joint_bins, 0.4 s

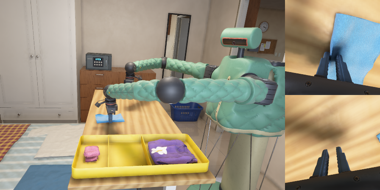R joints 94 65 -94 114 -89 89 -116, 699 -369 120, 0 0 -100, 27 96 0, 19. L joints 94 16 -107 82 101 -67 -109, 846 -95 15, -2 -15 -99, 13 -98 15, 16. Torso joints 617. Base. Camera 862 1107 546, -17 -95 -28, -98 16 7

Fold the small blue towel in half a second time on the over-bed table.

129 128 126 128 128 127 128 43 128 127 128 127 128 127 128 28 129 128 128 128
